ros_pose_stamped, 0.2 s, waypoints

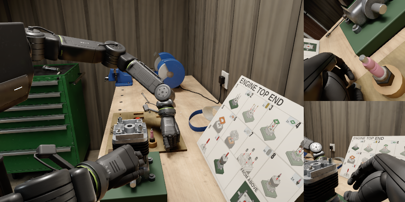R 481 -98 175, -18 76 -63, 79 49 36, 11, tips 13 27 105, 18 51 105, 3 51 105, -10 52 102, -23 53 92. L 538 213 12, 0 0 -100, -28 96 0, 12, tips 15 -22 91, 14 -57 91, 5 -37 62, -9 -34 55, -18 -33 49. Base. Camera 625 -479 462, -18 92 -35, 98 18 -4
right_pose: {position: {x: 0.4815, y: -0.0979, z: 0.1750}, orientation: {x: -0.373, y: -0.821, z: -0.342, w: 0.265}}
right_gripper: {position: 0.0108}
right_thumb: {thumb_x: 0.0127, thumb_y: 0.0274, thumb_z: 0.1045}
right_index: {index_x: 0.0176, index_y: 0.0509, index_z: 0.1054}
right_middle: {middle_x: 0.0034, middle_y: 0.0508, middle_z: 0.1051}
right_ring: {ring_x: -0.0104, ring_y: 0.0515, ring_z: 0.1024}
right_little: {little_x: -0.0232, little_y: 0.0531, little_z: 0.0916}
left_pose: {position: {x: 0.5385, y: 0.2131, z: 0.0116}, orientation: {x: -0.139, y: 0.990, z: -0.001, w: 0.001}}
left_gripper: {position: 0.0121}
left_thumb: {thumb_x: 0.0146, thumb_y: -0.0221, thumb_z: 0.0908}
left_index: {index_x: 0.0145, index_y: -0.0569, index_z: 0.0913}
left_middle: {middle_x: 0.0054, middle_y: -0.0367, middle_z: 0.0623}
left_ring: {ring_x: -0.0085, ring_y: -0.0340, ring_z: 0.0554}
left_little: {little_x: -0.0183, little_y: -0.0335, little_z: 0.0494}
base: {forward: 0.0000, left: 0.0000, turn_left: 0.000}

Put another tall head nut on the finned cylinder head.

right_pose: {position: {x: 0.4817, y: -0.0984, z: 0.1749}, orientation: {x: -0.376, y: -0.819, z: -0.341, w: 0.266}}
right_index: {index_x: 0.0176, index_y: 0.0515, index_z: 0.1058}
right_middle: {middle_x: 0.0034, middle_y: 0.0509, middle_z: 0.1052}
right_ring: {ring_x: -0.0105, ring_y: 0.0514, ring_z: 0.1024}
right_little: {little_x: -0.0231, little_y: 0.0535, little_z: 0.0916}
left_pose: {position: {x: 0.5383, y: 0.2137, z: 0.0088}, orientation: {x: -0.136, y: 0.991, z: -0.001, w: 0.000}}
left_gripper: {position: 0.0119}
left_thumb: {thumb_x: 0.0147, thumb_y: -0.0222, thumb_z: 0.0908}
left_index: {index_x: 0.0145, index_y: -0.0572, index_z: 0.0922}
left_middle: {middle_x: 0.0053, middle_y: -0.0367, middle_z: 0.0619}
left_little: {little_x: -0.0185, little_y: -0.0335, little_z: 0.0487}
